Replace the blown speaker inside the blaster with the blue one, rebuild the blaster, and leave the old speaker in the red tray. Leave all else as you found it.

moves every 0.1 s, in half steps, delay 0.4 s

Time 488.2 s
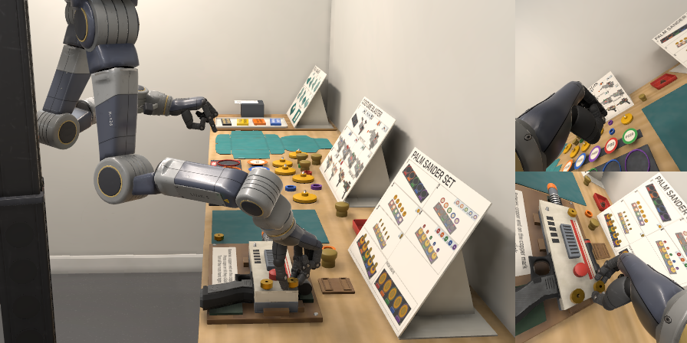C516 R519638546499600500588500547017t515529624i523560624m506562625r490540564l479539558e431593566 L470600714564576503424564496000t521456580i517452625m506456574r490460566l478461559e375587651

R498498500500578500500r500500497l500501498
R498500502500576500500t502516495m500489495l501501498
R500500502498576500500r500501497l500501498
R498500502500576500500
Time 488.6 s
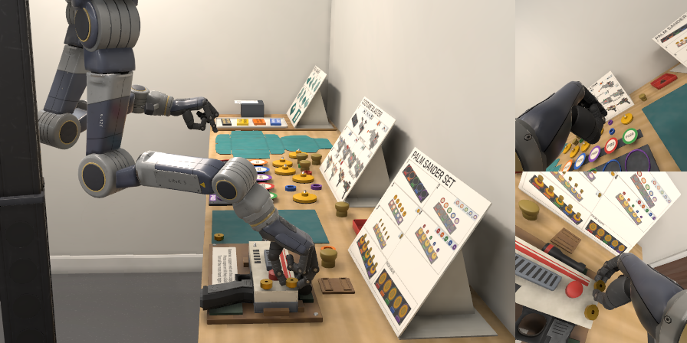C516 R519639546500600500599500485016t515530623i523560624m506562625r490540561l479540556e421593578 L470600714564576503424564496000t521456580i517452625m506456574r490460566l478461559e375587651

R498500502500582500500m499488495r500501498l500500498
R498500504500590502500
R498500504500598502500t501509498i500496499m500493497l500500499e590492432
R498500504500608502500t500501500i500499500m501499500r500500501l500500501
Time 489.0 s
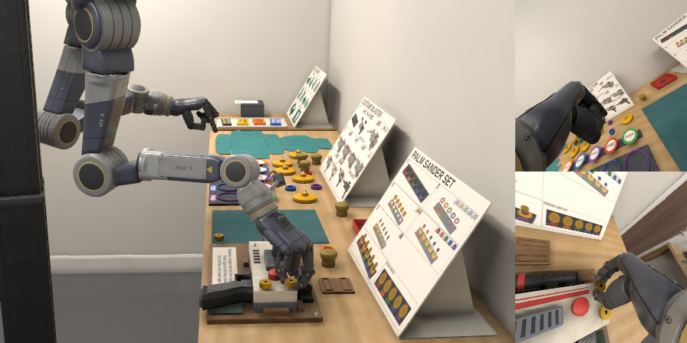C516 R519639545500600501570500428016t515531623i523560624m506562625r490541558l478541553e422593575 L470600714564576503424564496000t521456580i517452625m506456574r490460566l478461559e375587651

R496498504500580502500t500498500i500501500m501501500
R496498506500490502500t500497500i499503500m500502500
R496500506500418504500t500496500i500504500m500502499
R494498504500398502500t500495500i500506500m500505499r500500501l500500501
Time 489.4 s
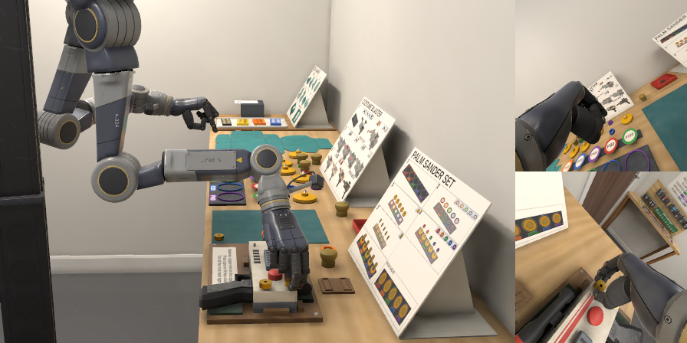C516 R519639545501600500503500400017t514530624i524560625m507563625r490541557l478541552e439592563 L470599714564576503424564497000t521456580i517452625m506456574r490460566l478461559e375587651

R494498502500402500500i500506500r500499504l501498503
R498498502498410500500t501498501i500505500m499504500l501498503
R500500500498418500500t501499501i500503500m500501500l501499503
R500500498500422498500r500500502l500500502
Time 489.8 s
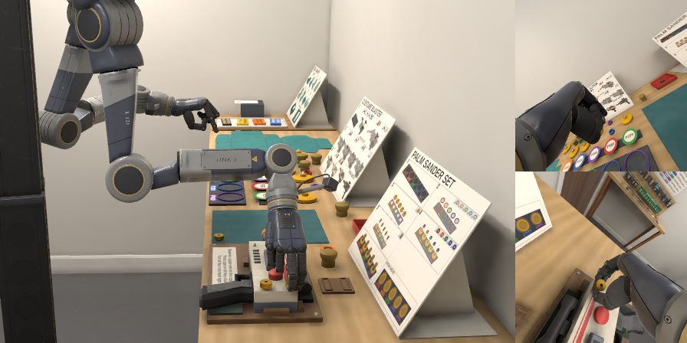C516 R519639546500600501529501404024t514527624i523565625m507567626r490541558l478541553e430593568 L470600714564577503424564496000t521456580i517452625m506456574r490460566l478461559e375587651

R500498498500422498500m500499500r500500502l500500502
R498498498498422498500
R498498498500424498500r500500502l500500502
R498498498500418500500r500500502
